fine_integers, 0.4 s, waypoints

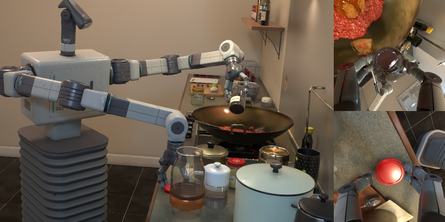R 660 97 11, -1 0 -100, -97 -26 1, 55, tips 0 -35 145, 12 38 146, -12 36 146. L 512 582 271, 60 -31 -73, 80 20 57, 57, tips 0 37 145, 12 -36 146, -12 -37 147. Camera 1790 -896 701, -74 62 -26, 63 77 4
65989,9658,1128,24889,-19067,-46,5534,0,-3538,14500,1152,3778,14643,-1151,3633,14626,51184,58231,27070,16219,17804,2455,5715,0,3742,14499,1152,-3621,14614,-1151,-3746,14662

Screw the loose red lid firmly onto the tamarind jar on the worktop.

65998,9662,1050,24911,-19081,-24,4044,0,-1183,13856,1152,1609,14249,-1151,1694,14241,51297,58125,28916,18659,19392,3513,4272,0,1222,13829,1151,-1650,14240,-1151,-1643,14251
